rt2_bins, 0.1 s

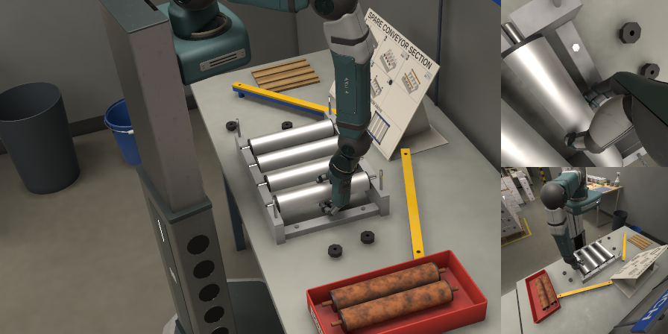R 235 -205 66, -17 82 -55, -12 -57 -81, 45, tips 16 17 124, 24 76 125, 7 77 125. Base. Camera -418 -1425 1220, 28 75 -60, 89 -44 -12

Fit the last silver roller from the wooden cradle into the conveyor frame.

0 128 128 128 128 128 128 119 128 125 128 128 130 128 128 130 128 128 128 128
